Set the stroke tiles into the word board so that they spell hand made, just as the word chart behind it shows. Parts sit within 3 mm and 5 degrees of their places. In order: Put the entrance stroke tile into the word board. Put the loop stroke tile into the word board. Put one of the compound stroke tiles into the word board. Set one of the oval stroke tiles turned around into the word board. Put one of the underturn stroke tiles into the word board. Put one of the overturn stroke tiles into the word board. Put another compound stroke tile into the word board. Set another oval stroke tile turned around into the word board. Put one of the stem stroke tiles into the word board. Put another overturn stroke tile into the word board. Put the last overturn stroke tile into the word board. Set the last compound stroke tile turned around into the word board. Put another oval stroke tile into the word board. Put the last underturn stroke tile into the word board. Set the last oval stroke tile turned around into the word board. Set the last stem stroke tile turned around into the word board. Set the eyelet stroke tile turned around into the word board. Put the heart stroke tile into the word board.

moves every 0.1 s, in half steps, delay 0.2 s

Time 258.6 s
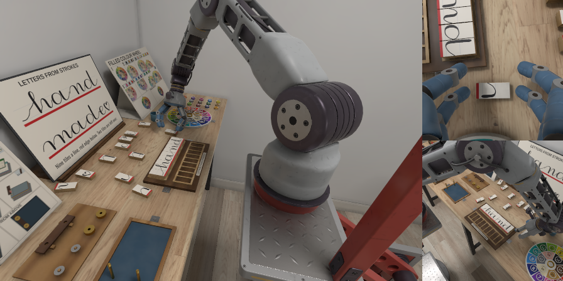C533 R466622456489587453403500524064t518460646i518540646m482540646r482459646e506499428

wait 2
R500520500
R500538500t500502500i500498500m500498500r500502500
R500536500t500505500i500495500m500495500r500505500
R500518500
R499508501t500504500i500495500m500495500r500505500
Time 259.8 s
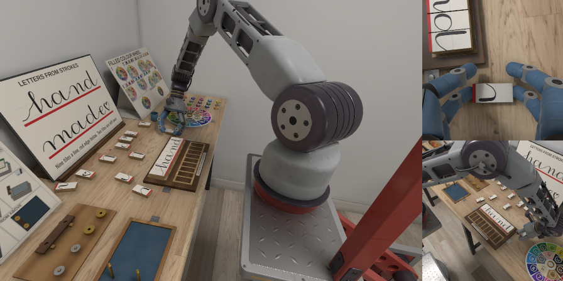C533 R465629456489587453403500524027t518476644i518519643m482533646r482466646e505504430

R507464481t500496501
R512462461499498501500m500499499
R519464436
R524470416497498503500
R528478406497496503500m500498500r500501501
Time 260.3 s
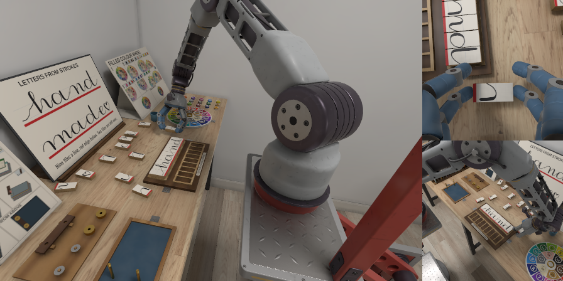C533 R468621448488587453403499523052t518466647i518534646m482535647r482465646e507493425

R528484406496496502500m500498500
R528490406496496502500
R528492406496496502500r500502500
R528494403496496502500
R528496403496496502500
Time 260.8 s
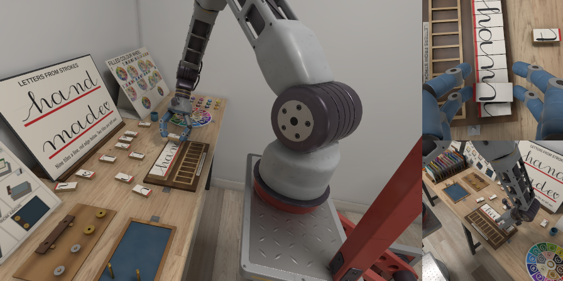C533 R475616422488586450402497520052t518466647i518534646m482535647r482465647e509480415

R530500404497496503500m500498500r500503499
R530502404497496503500
R530504404496496502500
R527506407496498502500m500497499
R524508416496498502500
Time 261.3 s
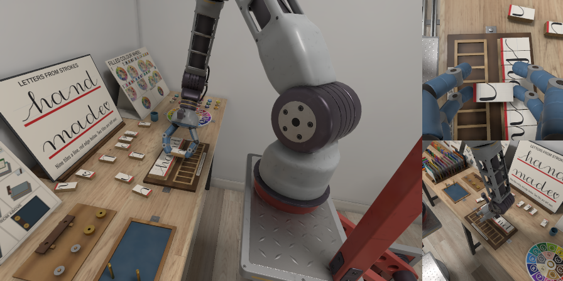C533 R483616396487584447402496517052t518466647i518534646m482535647r482466647e508473407

R522508430497498503500
R516510451499498501500m500497500
R511510471499498501500
R504508487r500503499
R501504496
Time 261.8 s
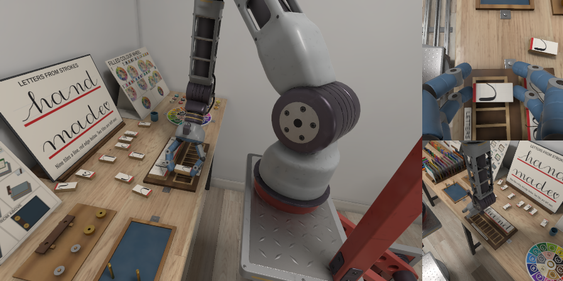C533 R488618380487583446401494515052t518466647i518534646m482535646r482465647e505472404

hold
hold
R499510499m500496500
R497520497
R497522497r500503500
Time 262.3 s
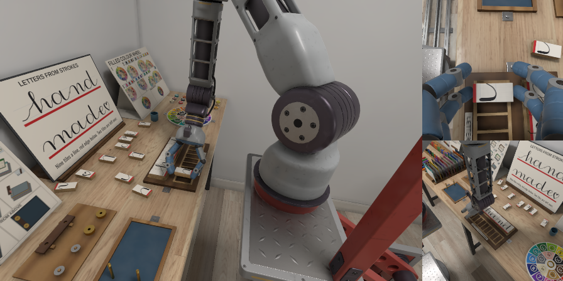C533 R488620379487583445401494515052t518466647i518534646m482535647r482465646e504474405

R501516499
R504510501
R504506504499500499500
R500506503498500493500m500497499
R496506502500500489500t500498500i500502500m500498499r500502500
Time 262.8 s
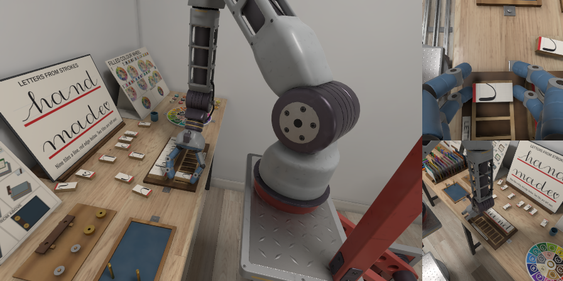C533 R489624379487582445401495515052t518466647i518534646m482534647r482465646e502477408

R496506499t500495500i500506500m500502499r500497500
R497506497t500494500i500507500m500505499r500495500
Rm500505500r500495500
Rm500504500r500495500
Rr500496500
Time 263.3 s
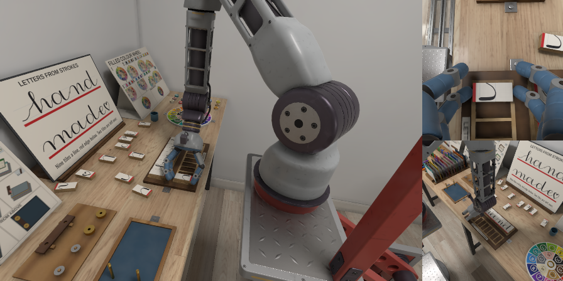C533 R488625379491583445401500515063t518460647i518540646m482538646r482462646e499479407

hold
R501498499
R501488499
R499476499r500501500
R484466493500502500500r500501500
R468462484501506499500
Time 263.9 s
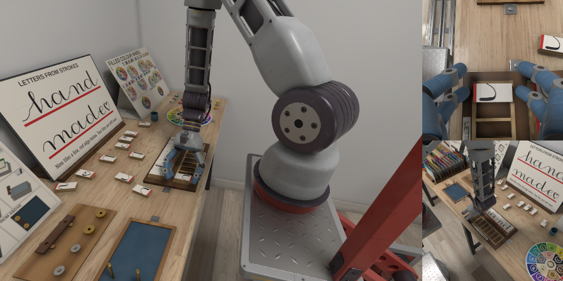C533 R488622379491583445401499515065t518459647i518541646m482540646r482458646e501476405

R444470472504512498500
R423484463506514500500
R413500459507516498500
R417508460507516498500
R427516464506514500500
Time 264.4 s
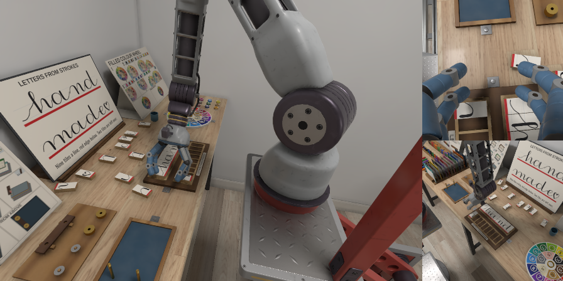C533 R472617372487585450403500525065t518459647i518541646m482540646r482459646e495470391

R438520472504512501500
R460520481503510500500
R477518489
R490512496
hold
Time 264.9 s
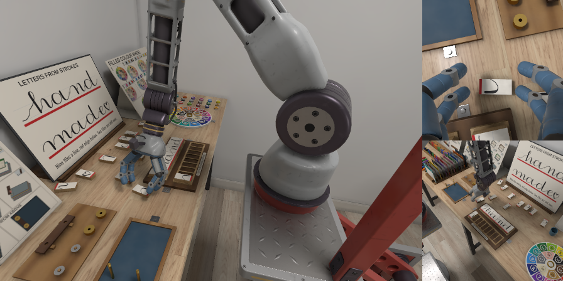C533 R458622365484587454406500534065t518459647i518541646m482540646r482459646e486474384

hold
hold
R500518500500504500500
R499534499500506500500t500502500i500498500m500498500r500502500
R499534499t500505500i500495500m500495500r500505500
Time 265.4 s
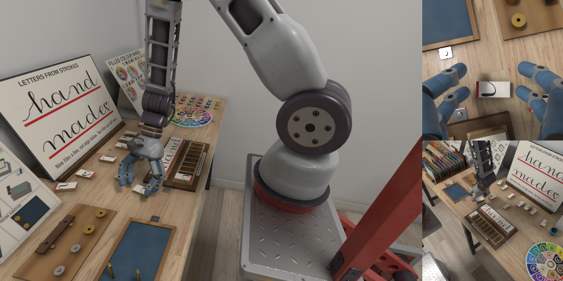C533 R458624365483587454406500535065t518459647i518541646m482540646r482459646e485476384

R500520500
R500508500t500504500i500495500m500496500r500505500
R500502500t500509498i500488498m500488498r500512498
Rt500519495i500473493m500473493r500527493
R500498500t500499500i500501500m500500501r500501500
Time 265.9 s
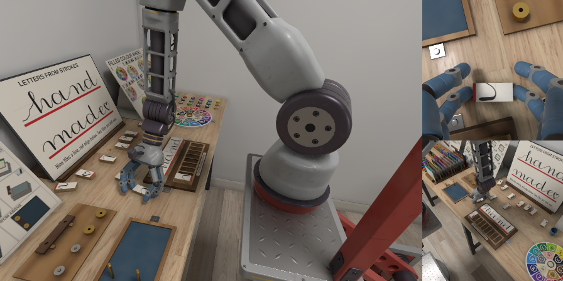C533 R458629365482587455407500536051t518466646i518533646m482534646r482465646e482480386

R500486500t500493502i500509502r500500501
R503472503
R514460511499498501500
R532452522499494501500
R558456538497488503500
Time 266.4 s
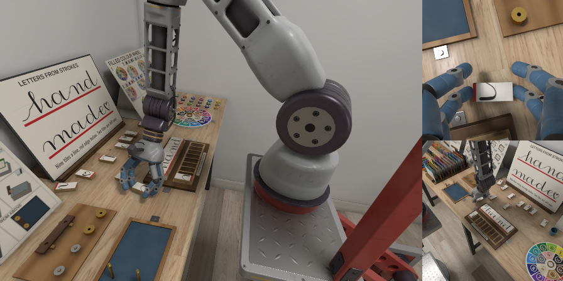C533 R459623366482587454407500536051t518466647i518534646m482535647r482465647e485475385

R576466553496484504500
R587482560495482506500r500502500
R587494560495482506500m500498500
R581506554494484503500
R568512545494486503500
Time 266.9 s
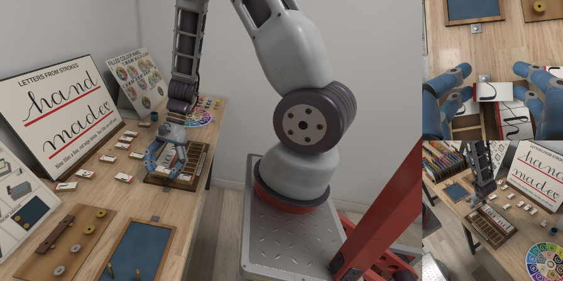C533 R478616379484584449403496523052t518466647i518534646m482535647r482465647e501470397

R545516531497488503500m500498499r500502499
R526516519
R512512508m500498499
hold
Rm500497500
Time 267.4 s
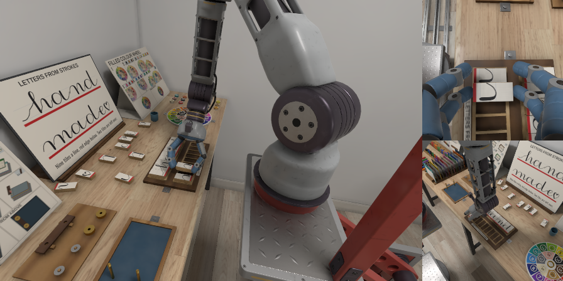C533 R489619386486583446401494516052t518466647i518534646m482535646r482465646e507473407

hold
R500502500r500503500
R500510500499498499500
R500518500
R499522499
R500518497
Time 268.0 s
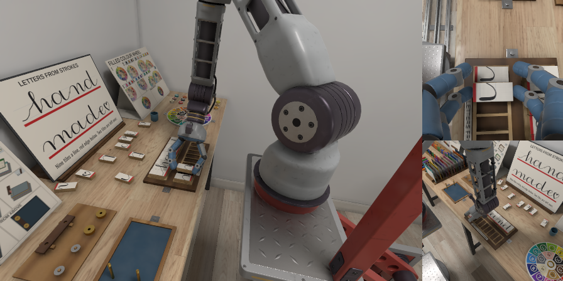C533 R489621386488583445401495515052t518466647i518534646m482535647r482465647e506475409

R501510501
R504506504
R502506504500500494500
R499506501500500489500t500498500i500502500m500499500r500501500
R496506499t500495500i500505500m500503500r500497500
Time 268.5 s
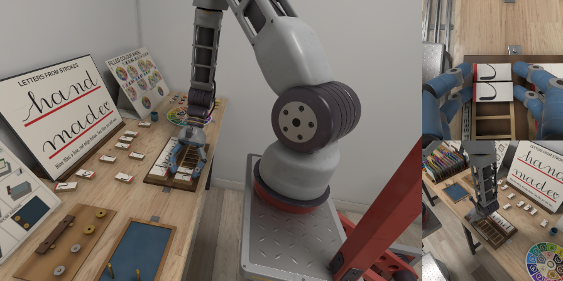C533 R490624386489583445401496515052t518466647i518534646m482535647r482466647e504478410

R497506497t500494500i500506500m500505500r500495500
Rm500505500r500494500
Rr500495500
Rr500495500
hold
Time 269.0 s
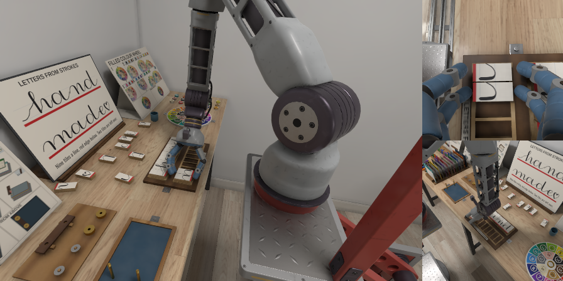C533 R489625386492583445401500515064t518460647i518540646m482540647r482461647e502479410

R500498500
R500486500
R497474497500498500500t500502500i500498500m500498500r500501500
R480468492503486500500t500505500i500495500m500495500r500506500
R457470487506470500500t500509500i500491500m500491500r500509500
R433476481508456500500t500511500i500489500m500489500r500512500
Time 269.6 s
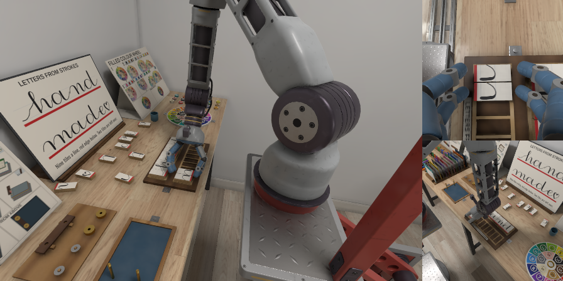C533 R489621386493583445401500513063t518460647i518540646m482540647r482458647e503475406

R420482474510444501500t500511500i500489500m500489500r500512500
R413488473511438503500t500505500i500495500m500495500r500506500
R412492474511438503500t500503500i500496500m500496500r500505500
R412498474511440505500t500503499i500497499m500496499r500503499
R413498476510438507500t500509498i500489497m500488497r500511497
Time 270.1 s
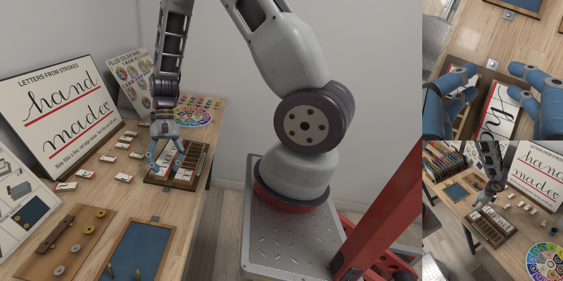C533 R470616380516588455406500467037t518474647i518527646m482527647r482471647e488474387

R414500477510438507500t500501500i500499500m500499500r500502500
R414502477509438508500t500498501
R414504477507438510500
R413506478507440513500
R412508480506440511500
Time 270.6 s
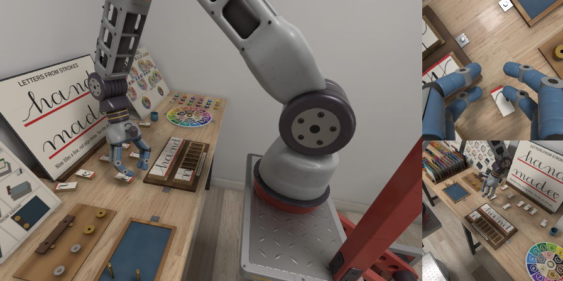C533 R447617375530593477439500420031t518476647i518524646m482523646r482476646e476479371

R413510481505438513500
R413512481503438514500
R415512483502440513500
R423518485502448510500
R437518488502456510500
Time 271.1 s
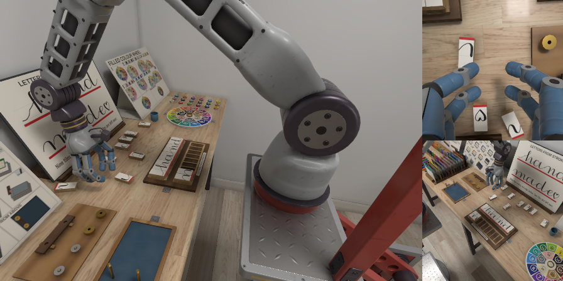C533 R424619371527596497492499400033t518475647i518525646m482525647r482475646e467488360

R456518491500470508500
R474518495499482504500
R490512499
R497504500
hold
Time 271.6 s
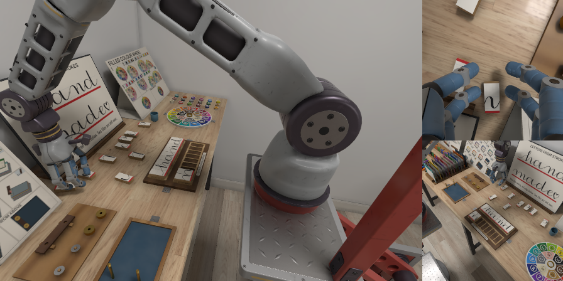C533 R411624368521598505522500403033t518475647i518525646m482525647r482475646e463494357

hold
R499506501501514496500
R497514500501528490500
R497522500500524492500
R500524500500512497500t500502500i500499500m500498500r500501500
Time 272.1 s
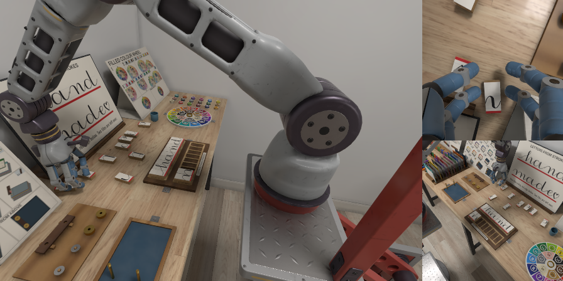C533 R411626368524597503513500401033t518475647i518525646m482525647r482475646e461497358

R500522500t500506500i500496500m500495500r500505500
R500518500t500505500
R500510500i500496500m500496500
Rt500504499i500496499m500495499r500504499
Rt500509497i500489497m500488496r500511497
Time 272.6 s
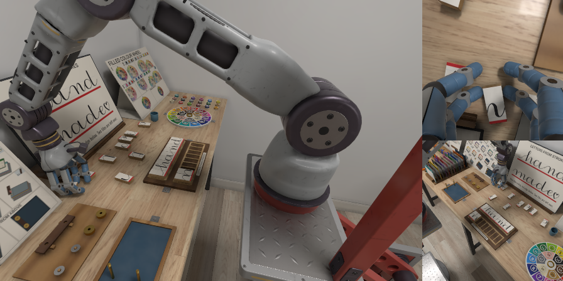C533 R411630368526597501507500400024t518480647i518521646m482521646r482479646e459501358

R503504500t500499500i500499500m500499500r500502500
R511502497501510499500t500497501m500500501r500501501
R521502495501522499500
R528504494499528499500i500502501
R531504493499532499500r500502500
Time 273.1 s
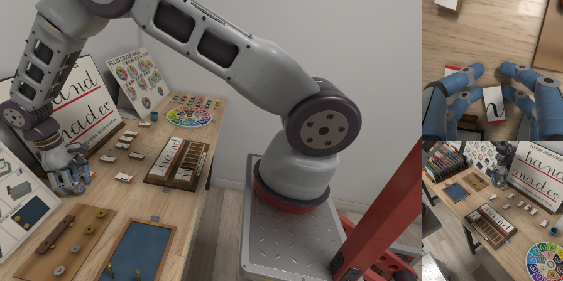C533 R412630368526597500500500400020t518481647i518518646m482520647r482480647e460499359

R532504492499530499500
R527504492499526499500t500498500i500502500m500501500r500500501
R517504497t500495500i500505500m500504500r500496500
R507504498501506499500t500495500m500505500r500495500
Rm500505500r500494500
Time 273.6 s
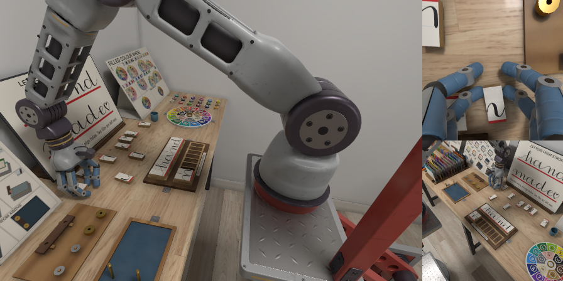C533 R418630366525597494477499403025t518479647i518521646m482521647r482480647e462496360

Rr500494501
Rm500505501r500495501
hold
Rr500496501
R503502500r500496501
Rr500496501
R501498499
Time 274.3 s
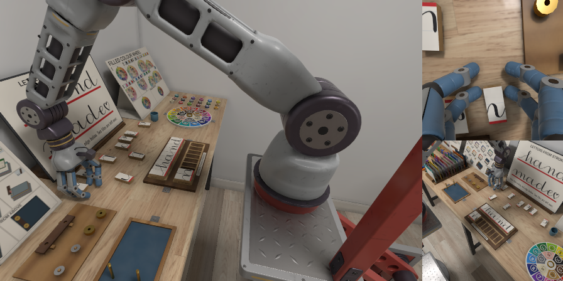C533 R419630366525597494476500403032t518476647i518524646m482525646r482475646e462495360

R500482500
R500466500m500501500r500499500
R500470500m500498500r500502500
hold
R500500500r500503500
hold
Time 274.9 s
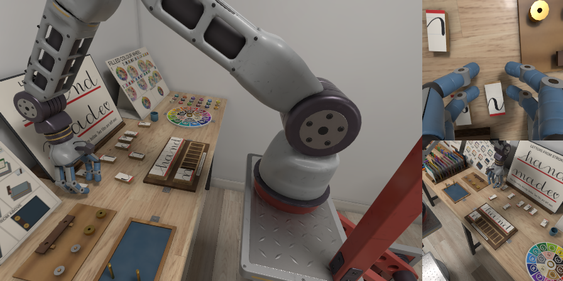C533 R419625366525597494476500403032t518476647i518524646m482526647r482474647e464492360

R500500500499498499500t500498500i500502500m500501500r500499500
R499494501499490499500t500495500i500505500m500505500r500495500
R497488503499480499500t500492500i500509500m500508500r500492500
R496486504500468497500t500490500i500511500m500510500r500490500
R495490506501454496500t500489500i500512500m500511500r500489500
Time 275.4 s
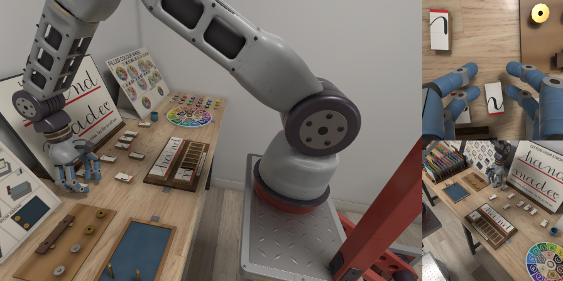C533 R419624366526596495483499401041t518471647i518528647m482529647r482472647e464492360

R492490506501438493500t500491500i500509500m500509500r500491500
R490490507503428491500
R489492506504424490500
R487494505505422491500
R486496506507422493500
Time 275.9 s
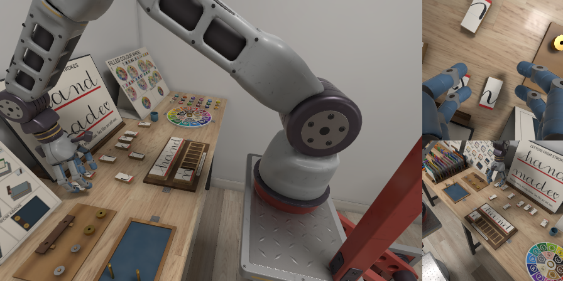C533 R417621369530595512539500408064t518459647i518540647m482540647r482460647e463493354

R487496505507422493500
R486498503508422494500
R487500502508424497500
R487504502507432498500
R489508500507444498500
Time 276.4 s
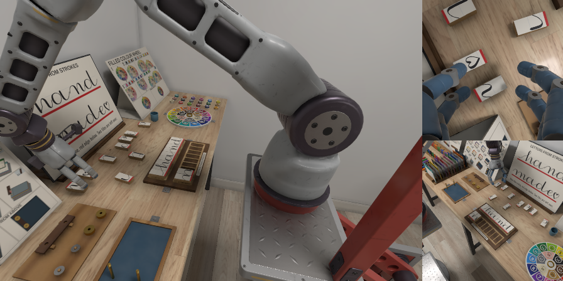C533 R413620371518592536590500457065t518459647i518540647m482540647r482460647e464491347

R492512500506460500500
R496512499503476500500
R499508499501488501500
hold
R500500500500500500500
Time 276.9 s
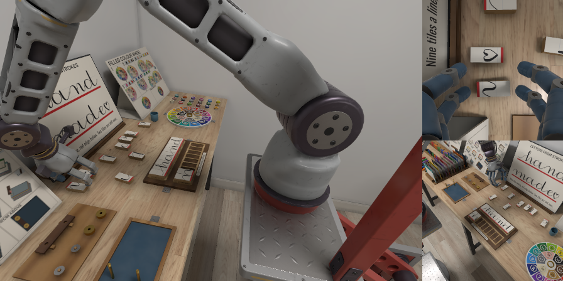C533 R410623371505590543599500489065t518459647i518540647m482540647r482460647e464490344

hold
hold
R501518501
R501536501t500502500i500498500m500498500r500502500
R499536501t500505500i500495500m500495500r500505500
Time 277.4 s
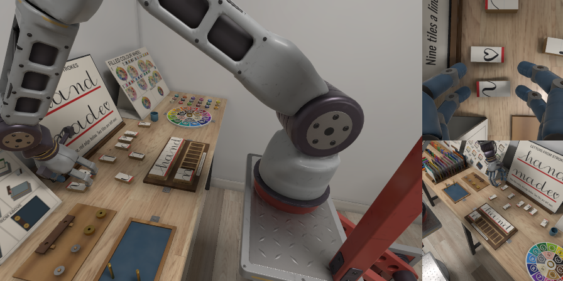C533 R410624371505590543599500489065t518459647i518540647m482540647r482460647e464491344

R500520500
R500508500t500501500i500499500m500499500r500501500
R500502500t500509498i500487498m500487497r500513497
Rt500519495i500473493m500473493r500527492
R500498500t500524493i500466489m500465489r500534489
